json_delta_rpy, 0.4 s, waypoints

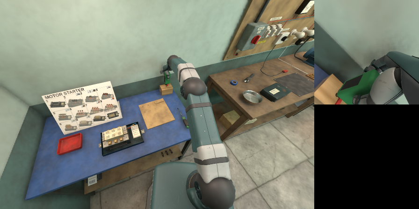R 817 173 186, 5 -12 -99, 93 37 0, 37, tips 15 20 124, 24 72 125, 7 72 125. Base. Camera 16 180 805, 62 6 -78, 9 -100 0

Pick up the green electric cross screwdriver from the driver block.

{"arm": {"position": {"x": 0.1, "y": 0.1, "z": 18.8}, "grip": 0.21, "thumb": {"thumb_x": 4.0, "thumb_y": 38.5, "thumb_z": -14.1}, "index": {"index_x": -2.1, "index_y": -21.0, "index_z": -6.0}, "middle": {"middle_x": -1.1, "middle_y": -19.1, "middle_z": -7.0}}}
